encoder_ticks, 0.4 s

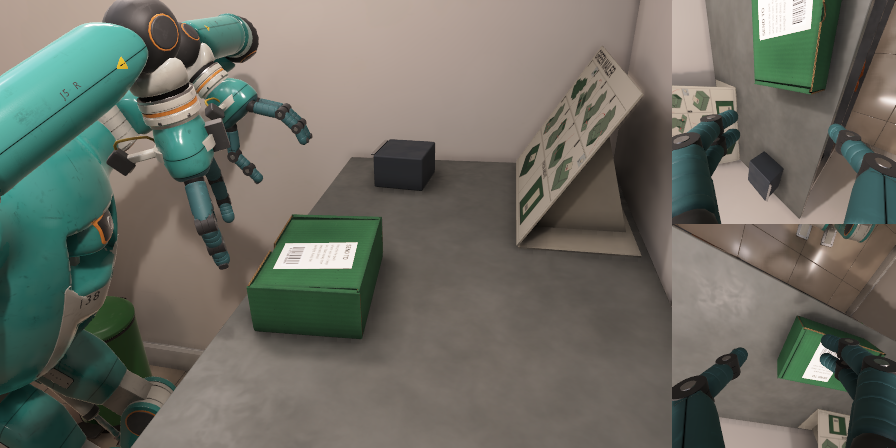R joints 133 87 -65 112 115 -101 -46, 456 -232 1034, 13 10 -99, -28 96 6, 81, tips 0 -50 145, 12 48 147, -12 48 146. L joints 139 64 -68 129 84 -93 89, 475 70 1024, 62 -8 -78, -78 10 -62, 100, tips 0 59 146, 12 -58 146, -12 -58 147. Torso joints 334. Base. Camera 657 -793 1321, -10 89 -44, 100 7 -7
3563,3042,1305,3317,3358,902,1523,81,0,-50,145,12,48,147,-12,48,146,3630,2779,1273,3515,3002,986,3060,100,0,59,146,12,-58,146,-12,-58,147,334,0,0,2048

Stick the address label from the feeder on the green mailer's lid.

3550,3135,1332,3344,3384,902,1498,81,0,-50,146,12,49,147,-12,49,147,3631,2778,1273,3514,3002,985,3060,100,0,59,145,12,-58,146,-12,-58,147,334,0,0,2048
